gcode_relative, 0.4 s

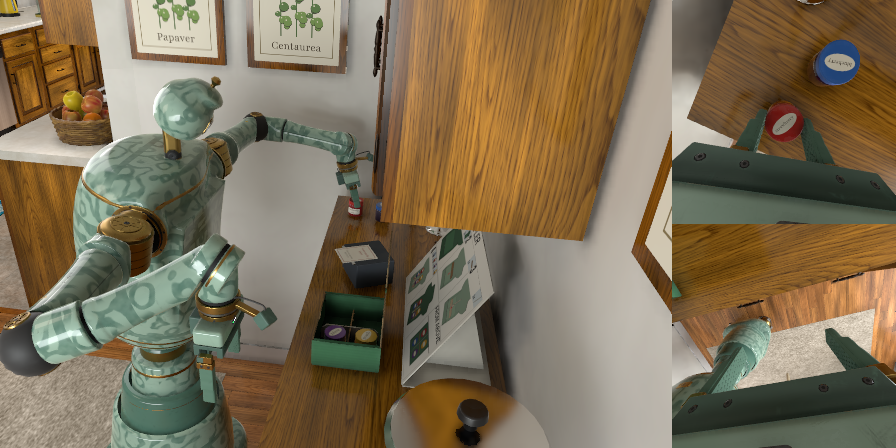R 358 -442 200, -1 0 -100, 0 -100 0, 110. L 463 582 51, 24 8 -97, 28 -96 -1, 48. Base. Camera 632 -1121 859, -12 88 -47, 99 16 4

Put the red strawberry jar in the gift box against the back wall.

T2 G91 G1 X-0.4 Y-1.0 Z7.5 A0.0 B0.0 C0.0 S37.9
